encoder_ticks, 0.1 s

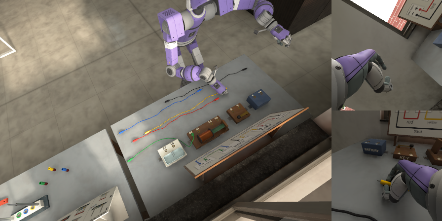R joints 46 13 -25 111 23 -70 41, 516 -8 -4, -1 52 -86, 100 1 0, 4, tips 18 32 106, 19 59 107, 6 44 74, -10 40 66. L joints 58 75 -17 128 26 -66 35, 553 370 245, 50 40 -77, -87 16 -47, 14, tips 17 -27 107, 18 -67 108, 6 -44 74, -10 -40 66. Torso joints 357. Base. Camera 1036 -616 1158, -45 12 -88, 46 88 -12
2566,2201,1768,3309,2312,1247,2517,4,18,32,106,19,59,107,6,44,74,-10,40,66,2714,2903,1849,3509,2344,1294,2443,14,17,-27,107,18,-67,108,6,-44,74,-10,-40,66,357,0,0,2048

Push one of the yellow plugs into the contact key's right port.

2565,2201,1768,3306,2313,1250,2516,3,17,31,106,19,55,107,6,44,74,-10,41,65,2715,2902,1849,3508,2345,1294,2442,14,17,-26,107,18,-67,108,6,-44,74,-10,-40,65,357,0,0,2048
